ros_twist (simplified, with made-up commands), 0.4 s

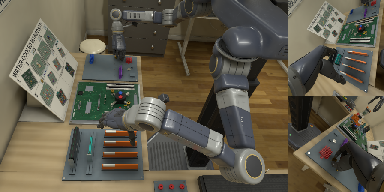R 410 -336 17, 0 0 -100, -17 98 0, 4, tips 15 33 124, 16 60 125, 6 44 68, -10 40 60, -21 40 55. L 413 309 192, 0 0 -100, -71 70 0, 96, tips 15 12 123, 21 -106 124, 4 -106 125, -13 -107 122, -28 -104 102. Base. Camera 424 746 825, -12 -69 -72, -99 6 10

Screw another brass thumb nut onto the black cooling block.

right_twist: {linear: {x: 0.000, y: 0.000, z: 0.033}, angular: {x: 0.00, y: 0.00, z: 0.00}}
right_gripper: {position: 0.000}
right_thumb: {thumb_x: 0.000, thumb_y: 0.000, thumb_z: 0.000}
right_index: {index_x: 0.000, index_y: 0.000, index_z: 0.000}
right_middle: {middle_x: 0.000, middle_y: 0.000, middle_z: -0.005}
right_ring: {ring_x: 0.000, ring_y: 0.002, ring_z: -0.004}
right_little: {little_x: -0.001, little_y: 0.003, little_z: -0.004}
left_twist: {linear: {x: 0.000, y: 0.000, z: 0.000}, angular: {x: 0.00, y: 0.00, z: 0.00}}
left_gripper: {position: 0.096}
left_thumb: {thumb_x: 0.000, thumb_y: 0.000, thumb_z: 0.000}
left_index: {index_x: 0.000, index_y: 0.000, index_z: 0.000}
left_middle: {middle_x: 0.000, middle_y: 0.000, middle_z: 0.000}
left_ring: {ring_x: 0.000, ring_y: 0.000, ring_z: 0.000}
left_little: {little_x: 0.000, little_y: 0.000, little_z: 0.000}
cmd_vel: {linear: {x: 0.000, y: 0.000}, angular: {z: 0.000}}
